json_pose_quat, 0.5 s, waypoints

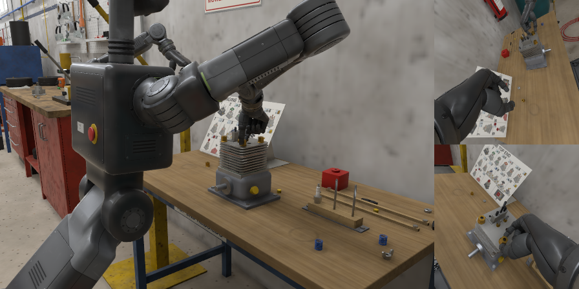R 380 -54 969, -11 22 -97, 89 45 -1, 8, tips 15 31 124, 16 65 125, 6 43 74, -10 40 66, -21 39 59. L 411 364 1112, 0 0 -100, -50 87 0, 14, tips 16 -27 124, 15 -68 125, 6 -44 74, -10 -41 66, -22 -39 60. Base. Camera -352 -892 1233, 58 78 -24, 80 -60 -1
{"right": {"position": [0.380, -0.054, 0.969], "rotation": [0.106, -0.522, -0.844, -0.062], "gripper": 0.008, "thumb": [0.015, 0.031, 0.124], "index": [0.016, 0.065, 0.125], "middle": [0.006, 0.043, 0.074], "ring": [-0.010, 0.040, 0.066], "little": [-0.021, 0.039, 0.059]}, "left": {"position": [0.411, 0.364, 1.112], "rotation": [0.001, 0.257, -0.966, 0.000], "gripper": 0.014, "thumb": [0.016, -0.027, 0.124], "index": [0.015, -0.068, 0.125], "middle": [0.006, -0.044, 0.074], "ring": [-0.010, -0.041, 0.066], "little": [-0.022, -0.039, 0.060]}, "base": [0.000, 0.000, 0.000]}

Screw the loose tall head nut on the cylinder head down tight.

{"right": {"position": [0.382, -0.054, 0.968], "rotation": [0.118, -0.415, -0.901, -0.052], "gripper": 0.000, "thumb": [0.016, 0.049, 0.118], "index": [0.018, 0.046, 0.119], "middle": [0.006, 0.043, 0.071], "ring": [-0.010, 0.040, 0.063], "little": [-0.020, 0.039, 0.056]}, "left": {"thumb": [0.016, -0.026, 0.124], "middle": [0.006, -0.043, 0.073], "ring": [-0.010, -0.041, 0.065], "little": [-0.021, -0.039, 0.060]}}
